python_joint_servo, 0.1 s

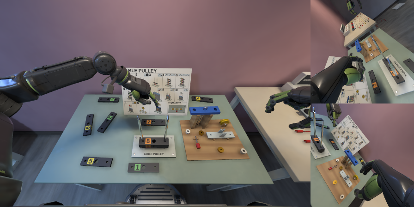R joints 105 109 -79 126 105 -75 -5, 310 -399 335, 1 1 -100, 91 42 1, 53, tips 15 13 124, 23 80 125, 6 81 125, -10 41 66, -22 39 59. L joints 89 41 -86 104 105 -59 -25, 440 56 249, -1 0 -100, -11 99 0, 0, tips 33 -78 94, 28 -110 122, 6 -41 64, -10 -37 59, -22 -37 54. Torso joints 391. Base. Head 0 49. Camera 99 -1 637, 66 0 -75, 0 -100 0
right.servo_j([1.826, 1.900, -1.372, 2.199, 1.835, -1.315, -0.092])
right.gripper.move(0.053)
right.move_thumb(0.015, 0.013, 0.124)
right.move_index(0.023, 0.080, 0.125)
right.move_middle(0.006, 0.081, 0.125)
right.move_ring(-0.010, 0.041, 0.066)
right.move_little(-0.022, 0.039, 0.059)
left.servo_j([1.551, 0.722, -1.495, 1.814, 1.836, -1.035, -0.435])
left.gripper.move(0.000)
left.move_thumb(0.033, -0.078, 0.094)
left.move_index(0.028, -0.110, 0.122)
left.move_middle(0.006, -0.041, 0.064)
left.move_ring(-0.010, -0.037, 0.059)
left.move_little(-0.022, -0.037, 0.054)
torso.move(0.391)
base.move(0.000, 0.000, 0.000)
head.move(0.001, 0.848)

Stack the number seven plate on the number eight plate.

right.move_ring(-0.010, 0.040, 0.065)
right.move_little(-0.021, 0.039, 0.059)
left.servo_j([1.525, 0.699, -1.471, 1.735, 1.901, -1.092, -0.610])
left.move_thumb(0.033, -0.079, 0.094)
